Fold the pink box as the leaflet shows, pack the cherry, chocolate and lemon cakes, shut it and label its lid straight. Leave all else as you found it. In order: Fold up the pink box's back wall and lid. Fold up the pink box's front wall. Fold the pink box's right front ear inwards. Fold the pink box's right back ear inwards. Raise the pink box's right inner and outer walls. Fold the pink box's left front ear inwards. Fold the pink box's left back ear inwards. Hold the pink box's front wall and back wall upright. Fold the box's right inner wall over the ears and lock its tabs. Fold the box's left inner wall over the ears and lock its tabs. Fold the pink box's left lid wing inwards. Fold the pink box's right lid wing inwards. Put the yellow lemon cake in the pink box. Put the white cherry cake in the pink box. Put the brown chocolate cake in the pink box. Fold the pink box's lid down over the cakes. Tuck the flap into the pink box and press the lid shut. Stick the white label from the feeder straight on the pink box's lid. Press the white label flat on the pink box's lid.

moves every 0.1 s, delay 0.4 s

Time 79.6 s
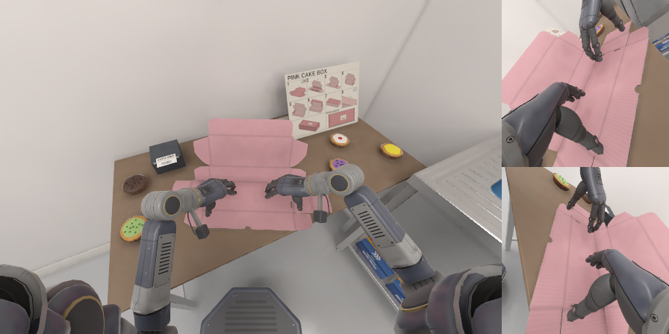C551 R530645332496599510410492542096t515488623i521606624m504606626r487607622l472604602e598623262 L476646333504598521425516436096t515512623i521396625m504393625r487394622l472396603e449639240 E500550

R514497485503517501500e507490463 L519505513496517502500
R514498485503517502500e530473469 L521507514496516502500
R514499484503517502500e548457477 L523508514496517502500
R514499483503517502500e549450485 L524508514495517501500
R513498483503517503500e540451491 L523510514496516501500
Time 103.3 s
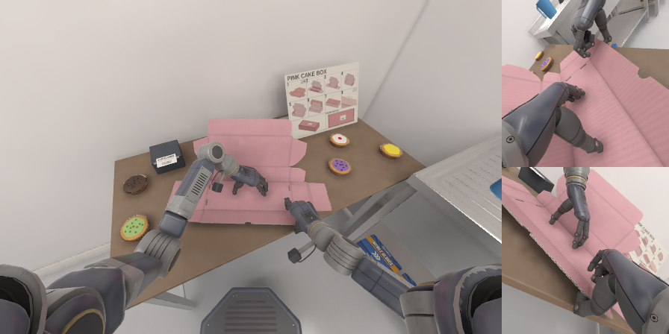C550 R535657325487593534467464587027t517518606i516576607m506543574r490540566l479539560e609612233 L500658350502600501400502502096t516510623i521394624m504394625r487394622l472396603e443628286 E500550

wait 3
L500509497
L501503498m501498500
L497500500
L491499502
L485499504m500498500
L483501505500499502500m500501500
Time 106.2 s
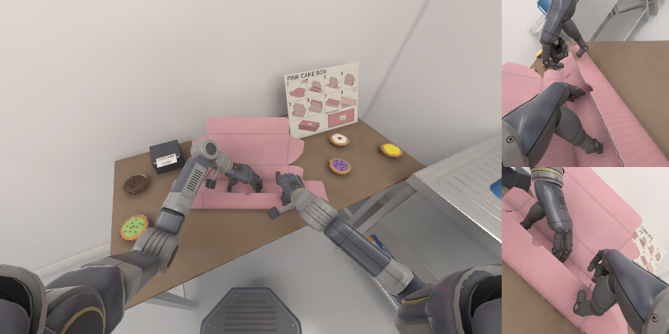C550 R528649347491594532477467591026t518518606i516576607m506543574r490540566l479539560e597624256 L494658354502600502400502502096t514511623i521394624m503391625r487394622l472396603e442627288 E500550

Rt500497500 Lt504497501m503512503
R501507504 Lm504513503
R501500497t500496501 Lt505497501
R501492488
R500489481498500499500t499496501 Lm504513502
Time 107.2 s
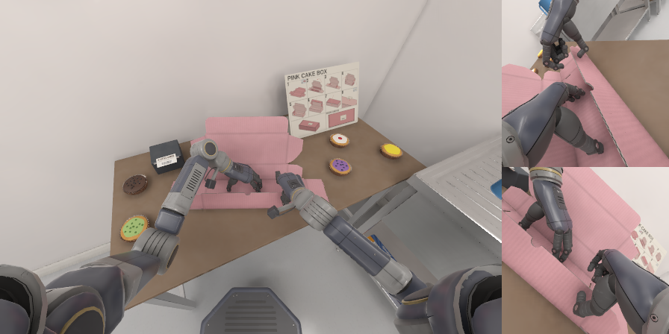C550 R528648345492595531477468592028t517517607i516576607m506543574r490540566l479539560e597625256 L494658354503600502400503502096t516512622i521394624m504393625r487394622l472396603e442627287 E500550

R499498484
R500499494498500499500t499501500
hold
hold
hold
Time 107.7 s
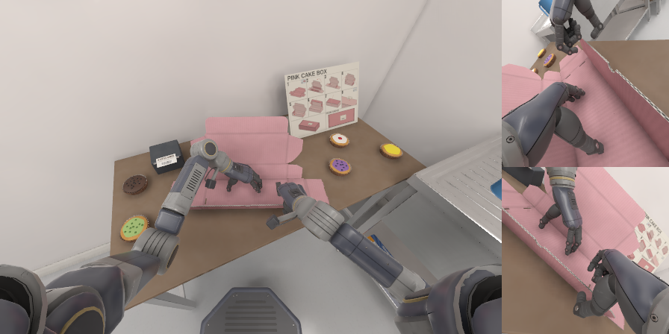C550 R527646331495598517476482596028t517517607i516576607m506543574r490540566l479539560e599623255 L494658354503600502400503502096t516512622i521394624m504393625r487394622l472396603e442627287 E500550

hold
R499500500 Lt502496501
hold
R499500500
hold
Lt501496501
hold
hold
Lm503513502
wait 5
Lt501496501
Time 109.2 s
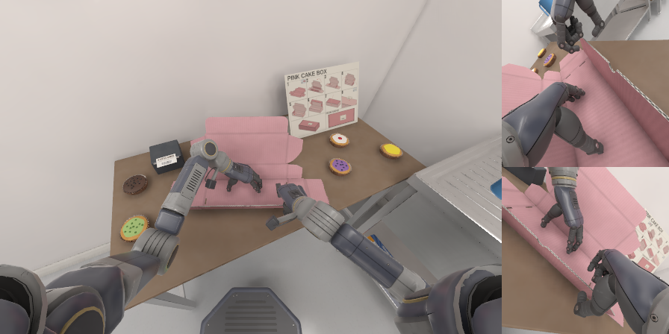C550 R527646330496599516476483596027t516518607i516576607m506543574r490540566l479539560e599623255 L494658354503600502400503501096t515512622i521394624m504393625r487394622l472396603e442627287 E500550

hold
hold
hold
hold
Lm503514503
hold
Lt500496501
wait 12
Lt500496500
hold
hold
Lt500495501
hold
Lm503515502
hold
hold
hold
hold
hold
hold
R500482500501496501500t500497501i499503501 L498509496
R501467501501490502500t499492510i499511514 L499504497
R503473499501486503500t500486516i499516518 L500500499
R506487496501484504500t497476515i500520514 L500497499t500500501
R508495495501482504500t500480507i501514504 L503497490499498502500t500503501m500506501
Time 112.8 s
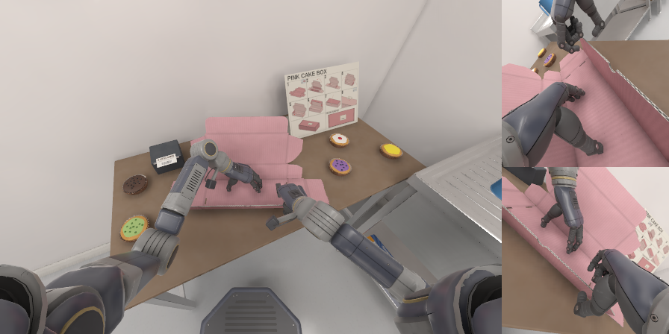C550 R527645330495599516476483595027t516518607i516576607m506543574r490540566l479539560e599623255 L494658354503600502400503501096t515511622i521394624m504394625r487394622l472396603e442627287 E500550

R508499494501482505500t502486501i501511498 L507497480500497501500t500504500m500500501
R509501494501482505500t501493499i500505498 L509498475500496501500t500503499m499491499
R509501494501482505500 L509499475500496501500m498488498
R508502495501483505500 L508499477500496500500
R508503496501483505500 L507499480500497500500t500501500m498495499
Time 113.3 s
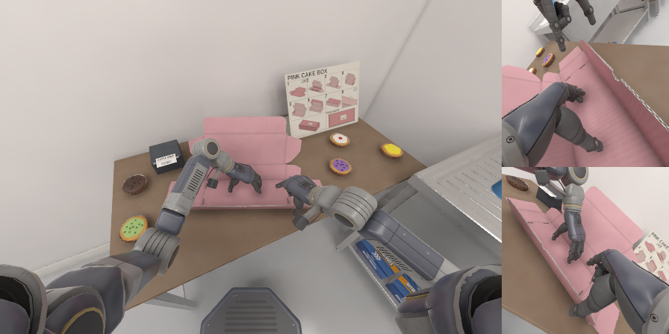C551 R530635329484598515450479584064t515492624i515600626m506543574r490540566l479539560e611612254 L496657350501600500400501500094t515510624i521394624m507407627r487394622l472396603e442627287 E500550

R508502496501483505500 L507500483
R508502495501483505500 L507500485
R507502495501482505500 L507500486m500499500
R507502495502481505500 L506500487
R507502495502482505500 L506500487
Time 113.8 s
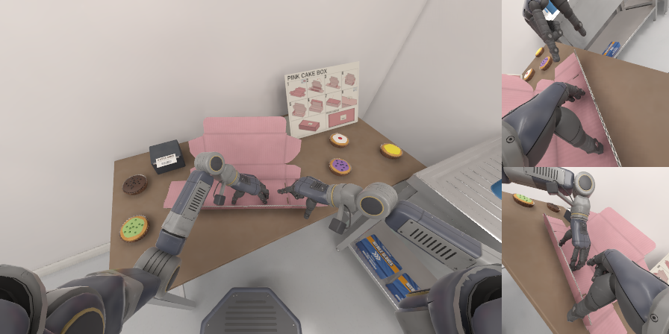C551 R535637326472595510427472563070t515487623i515601625m506543574r490540566l479539560e623592251 L500656338500600500400500493096t515512623i521394624m504395626r487394622l472396603e443632276 E500550

R506502495501483505500 L506500487
R503501496501489503500 L504500491
R500500498 L500500498
L493499509503501500500
L487498519506501500500
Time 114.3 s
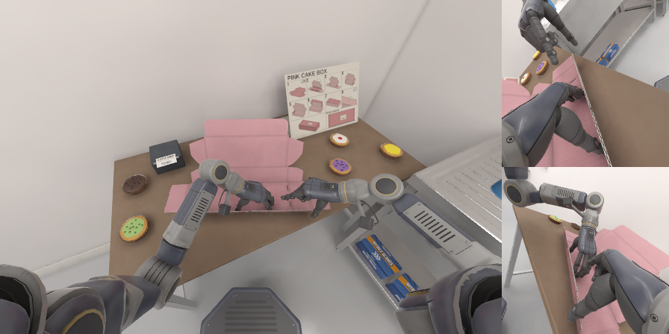C551 R539638324461592501414463535070t515487623i515601625m506543574r490540566l479539560e620598249 L504656331500600500400500493096t515512623i521394624m504394626r487394622l472396603e444634272 E500550

L486497524507502500500
L486497524507502500500
L486497523507502500500
L486499521507502500500
L490505515505501500500
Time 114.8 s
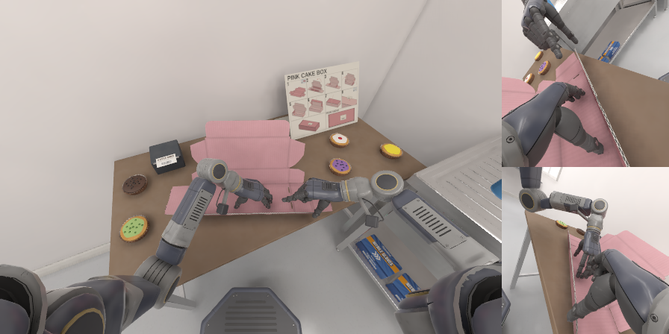C551 R540638324459591499413461529070t515487623i515601625m506543574r490540566l479539560e619600251 L502656336500600506400500495096t515512623i521394624m504394626r487394622l472396603e444634272 E500550

L495511507503500500500
L498514501
L499514499
L499513499
hold
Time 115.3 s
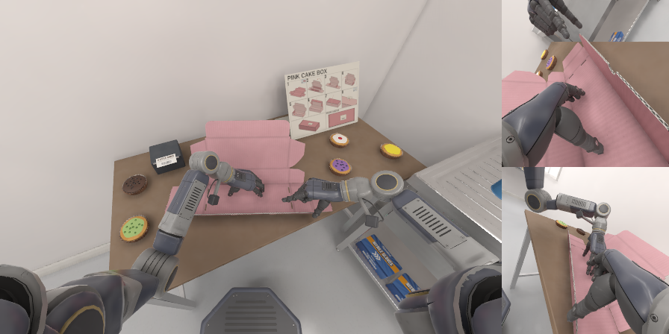C551 R540638323459591499413461529070t515487623i515601625m506543574r490540566l479539560e619600251 L496657347500599517400500498096t515512623i521394624m504394626r487394622l472396603e442632276 E500550

hold
hold
Lt501498501
hold
hold
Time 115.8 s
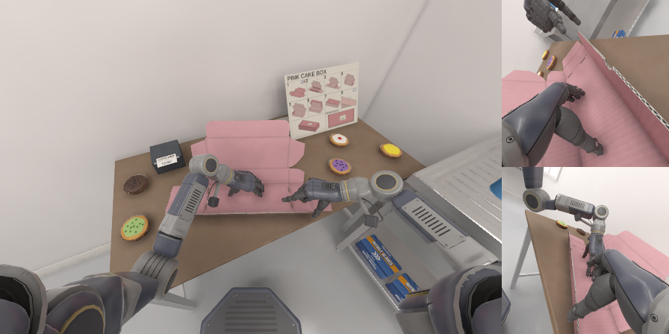C550 R540638324459591499413461529070t515487623i515601625m506543574r490540566l479539560e619600252 L496659349502598519400502498096t514513622i521394624m504394625r487394622l472396603e442633276 E500550

hold
R497515501
R495530501e493511501 Lt502498501
R494535501 Lm500499502
R495532501
R497520500500499499500
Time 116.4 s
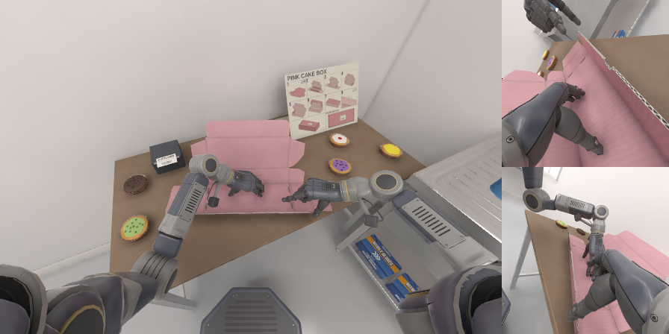C550 R540638324459591499413461529070t515487623i515601625m506543574r490540566l479539560e619600252 L496659349502598519400502498096t514513623i521394624m504394625r487394622l472396603e442633276 E500550

Lt502498501i500501500
hold
R499501501
R500500503
R506495513 Lt503498501
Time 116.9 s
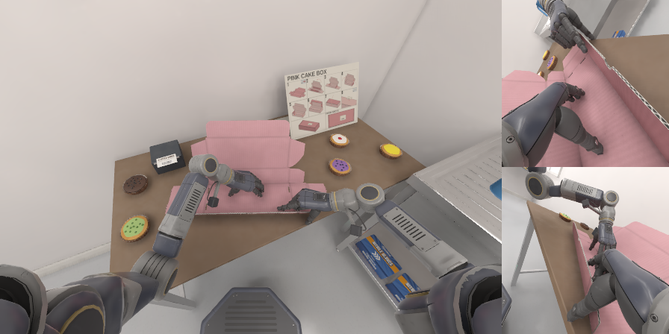C550 R538653324459591499412461529070t515487623i515601625m506543574r490540566l479539560e615607252 L496659349502598519400502498096t515513623i521394624m504394625r487394622l472396603e442633276 E500550

R510490523500500501500
R505486527502495504500e498497526 Li500502500
R497484527505490506500t499501500e495498532 Li500503501
R487485523506489507500e491501532 Li500504501
R478487517506489508500e488504529 Li500505502
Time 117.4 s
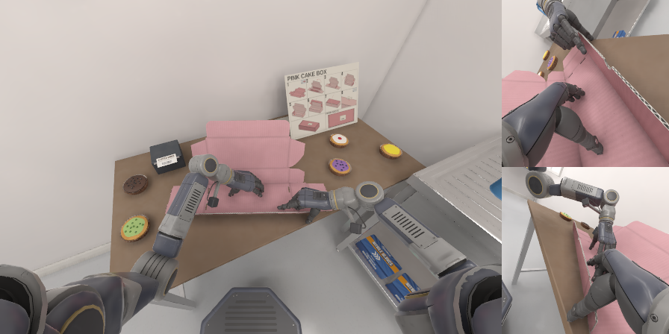C550 R539653327460592499412462528070t515487623i515601625m506543574r490540566l479539560e615607255 L496659349502598519400503498096t514512623i521394624m504394625r487394622l472396603e442633276 E500550

R472491509505492506500e488505522 Li500506502e497499501
R469494501503495503500e490505513 Lt503497501i500506502m500498500
R469498492502497502500e493506505 Li500507502
R471502486t499503501 L499513498498500503500
R477506482 Li500508502
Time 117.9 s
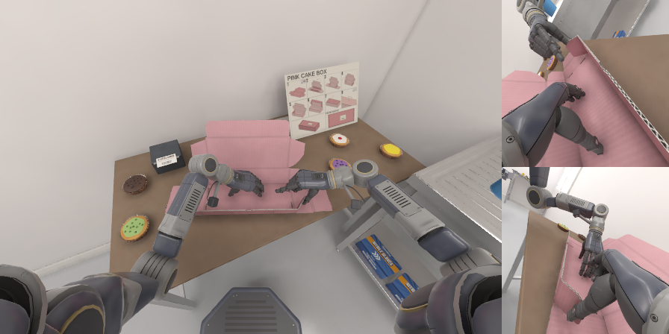C550 R535644339450587498414450511070t516487623i515601625m506543574r490540566l479539560e611607270 L496658349502598519400503498096t515513623i521396624m504394626r487394622l472396603e442633275 E500550

R483508482
R491506488t500503501 Lt503496501
R499501498 Li500509502
R511495512t501502500 Lm500497500
R522491522e504488513
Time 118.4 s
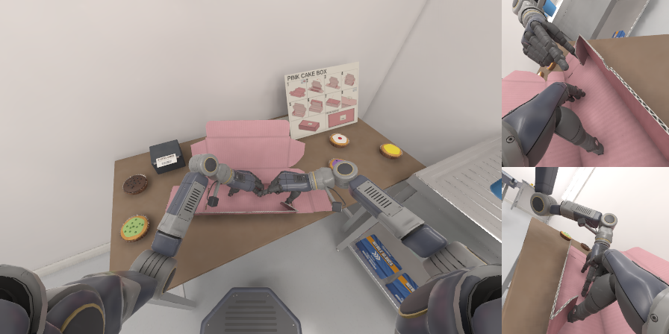C550 R519644334447585499415447505070t514487623i515601625m506543574r490540566l479539560e608610272 L496658349502598519400502499096t515513623i521397625m504394625r487394622l472396603e441633276 E500550

R530491521499501499500t502500499 Lt503495502i500510502
R535492514498503499500t501498500
R539494506495506499500e512491490 Lt503494502i500511503
R540495501491509499500t500498500e514490484
R540496499489512499500e513491481
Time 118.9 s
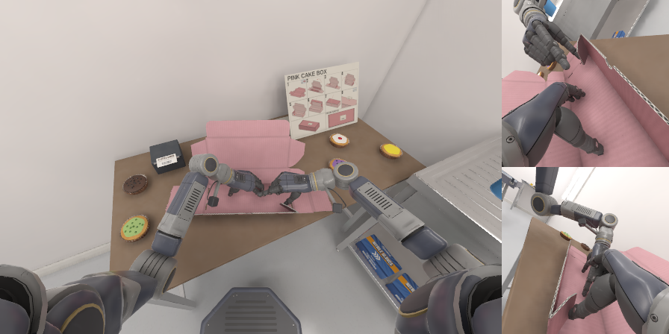C550 R522644336447585499415447505067t514490623i515601625m506543574r490540566l479539560e608609273 L496658349502598519400502499096t515513622i521397625m504394625r487394622l472396603e441633276 E500550

R539497498488512499500e511492482 Lt503493501i501511502m500501500
R537498499488512499500e510492484
R535499501488512499500e509491487
R529502505487512499500e507490494 Lt503494502m500501500
R522504509487511499500 Lt503496501m500502500
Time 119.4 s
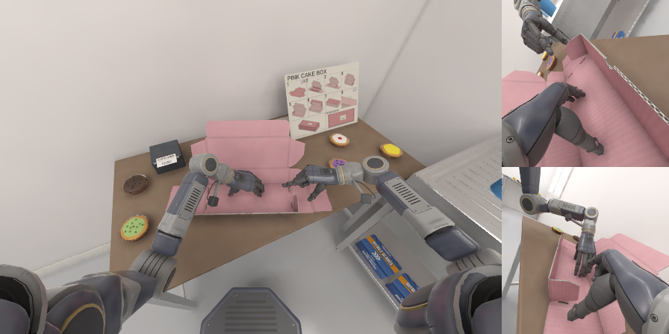C550 R544640340448585495416450523069t515488623i515601625m506543574r490540566l479539560e614604267 L496658349502598518400502499096t515513623i520398625m504392625r487394622l472396603e441633276 E500550

R517506512487511499500 Li501512503
R514507513487510499500 Lt503495501
R512509514487510499500
R509509516486510499500
R508510517486510499500e499491517
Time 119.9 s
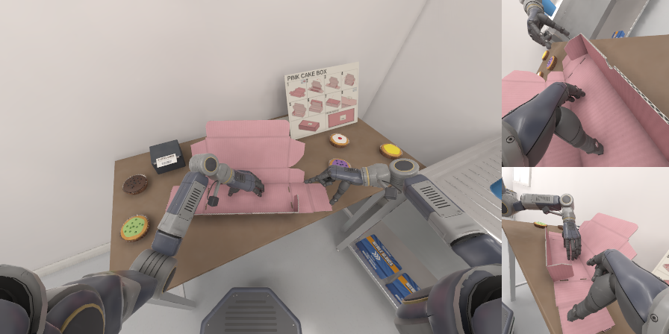C550 R561640341447584487424461552070t515488623i515601625m506543574r490540566l479539560e618599262 L496658349502598518400502499096t515513622i521397625m504393625r487394622l472396603e441633276 E500550

R508510517486510499500
R506511517486510500500
R503514518486509501500
R497518520486508503500 Lm500501501
R492520520488507505500
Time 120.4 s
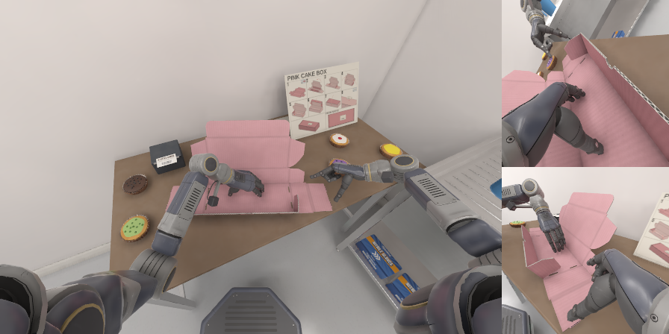C550 R568645349445580475436479574070t515488623i515601625m506543574r490540566l479539560e618596269 L496658349502598518400502499096t515513622i521397625m504393625r487394622l472396603e441633276 E500550

R493513512493504504500
Lt502495501m500501500
R499500500
R500500500500500499500
Lm500502500
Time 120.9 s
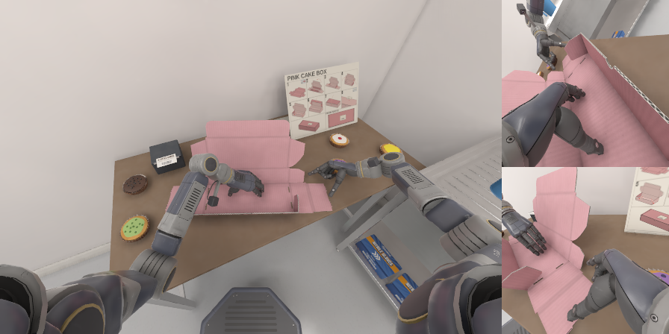C550 R568654359437569465450498587070t515488623i515601625m506543574r490540566l479539560e611597283 L496658349502598518400502499096t515513622i521397625m504393625r487394622l472396603e441633276 E500550

R499500500
hold
hold
hold
Lt502495501
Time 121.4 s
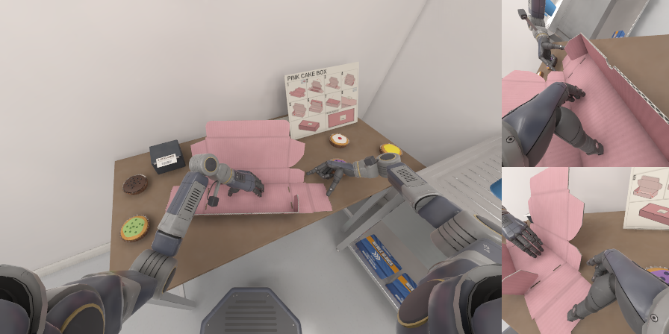C550 R567654360435567464451500587070t515488623i515601625m506543574r490540566l479539560e610597284 L496658349502598518400502498096t515513622i521397625m504394625r487394622l472396603e441633276 E500550

hold
Lm501500501
hold
hold
hold
hold
hold
hold
hold
Lm500499500
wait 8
Lm500498500
hold
Lt501494501
hold
hold
L499513498
R498500500
R487500500
R476500499501499500500e501500498
R482496491506497497500
R494492482511495493500
R497491480513494492500i500504499
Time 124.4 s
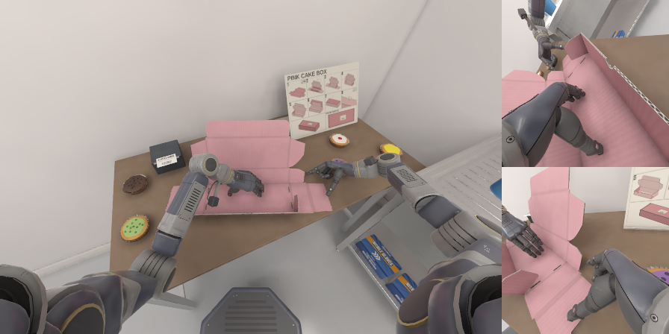C550 R567654360436567464451500587070t515488623i515602625m506543574r490540566l479539560e610597284 L496658349502598518400502498096t515513622i521397625m504394625r487394622l472396603e441633276 E500550

R494492482514493491500i501504498
R488493484513492490500i501504498
R481494484512493490500i501503499e510491486
R473496488511495491500e508490492
R469498494508497492500
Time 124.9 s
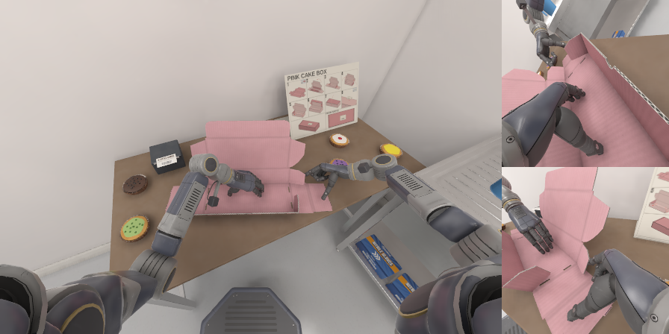C550 R561652354444577470445492583071t515488623i515603624m506543574r490540566l479539560e615597275 L496658349502598518400502498096t515513622i521397625m504394625r487394622l472396603e441633276 E500550

R470501503506499493500
R472505511506499494500i501500500
R477508516505499495500i501500500
R483510516503500496500i501500500e491498522
R490507510e494498514
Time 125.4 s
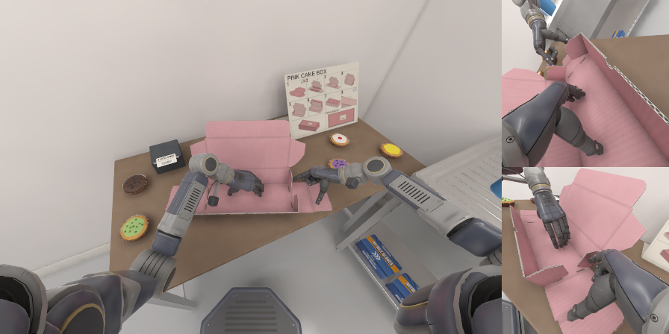C550 R550650347462591484434486574073t515488623i515607623m506543574r490540566l479539560e620592270 L496658349502598518400502498096t515513622i521397625m504394625r487394622l472396603e441633276 E500550

R497502503 Lt502495501
R508495492499500502500
R518489483497500504500
R526490483495501506500i500499500
R531494488494501507500i499498500e506504479
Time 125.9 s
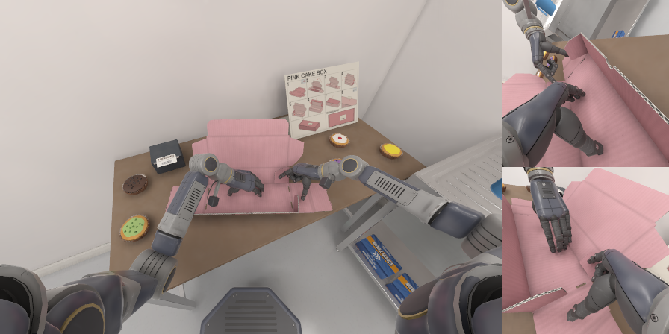C550 R540653354469595490433486573072t515488623i516606624m506543574r490540566l479539560e616590280 L496658349501598518400502498096t515513622i521397625m504394625r487394622l472396603e441633276 E500550

R534496497493500507500i499499500
R532497504494500506500i499501500
R520499504496500504500
hold
hold
